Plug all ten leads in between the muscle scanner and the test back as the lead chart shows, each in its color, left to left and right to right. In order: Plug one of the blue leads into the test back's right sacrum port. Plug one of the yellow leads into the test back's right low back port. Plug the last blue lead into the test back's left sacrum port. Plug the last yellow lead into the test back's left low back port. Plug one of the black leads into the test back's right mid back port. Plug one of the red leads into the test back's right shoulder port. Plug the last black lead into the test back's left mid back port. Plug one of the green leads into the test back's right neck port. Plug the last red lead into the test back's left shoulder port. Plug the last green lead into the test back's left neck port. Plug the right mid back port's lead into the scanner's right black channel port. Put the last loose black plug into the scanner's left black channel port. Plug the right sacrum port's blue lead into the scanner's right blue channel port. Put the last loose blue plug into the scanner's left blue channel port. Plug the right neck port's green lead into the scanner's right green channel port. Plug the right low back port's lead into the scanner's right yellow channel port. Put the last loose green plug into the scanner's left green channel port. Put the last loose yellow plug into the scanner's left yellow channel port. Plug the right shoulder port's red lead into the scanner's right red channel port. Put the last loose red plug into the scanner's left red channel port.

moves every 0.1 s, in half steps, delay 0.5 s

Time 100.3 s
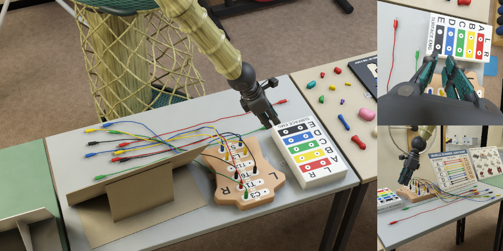C548 R553833560553584511521500402020e461682547

R525560591512492471500e601600520
R524558568506496486500e571586517
R521550539
R519538519
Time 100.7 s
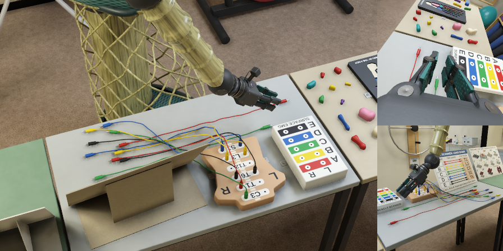C548 R557840585580553526531500405020e471703542

R512522511
R502508506
hold
hold
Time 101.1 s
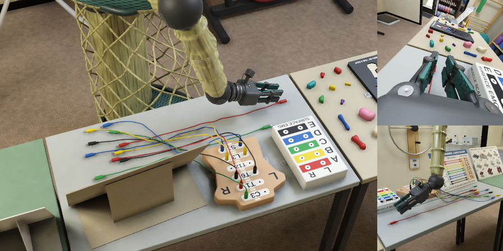C548 R563852603587535533536500407020e488720546

hold
hold
R504500499
R506502498
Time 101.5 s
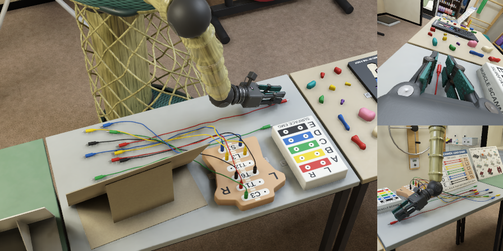C548 R565856605588535533535500407020e490723547

R508506498
R510508499
R509508501
R505508503
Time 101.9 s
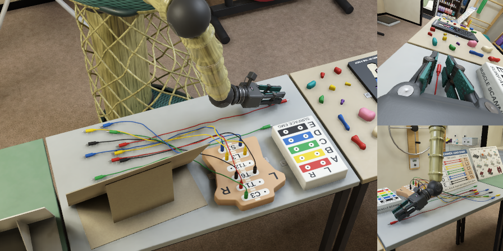C548 R565856605587535533535500407020e490723547

R505508503
R507508502
R507508502
R507508502
